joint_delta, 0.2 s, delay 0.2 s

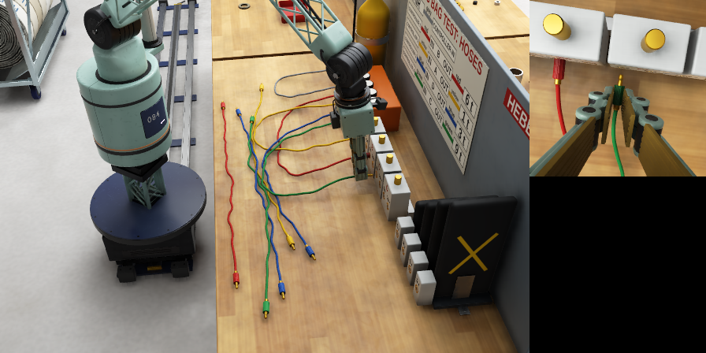R joints 8 49 79 8 46 -48, 977 -95 860, 11 8 -99, 58 -82 0, 13. Torso joints 34. Base. Camera 1419 -1261 1895, -41 64 -65, 86 51 -4

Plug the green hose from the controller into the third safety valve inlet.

R496504491498505506487 B500500500
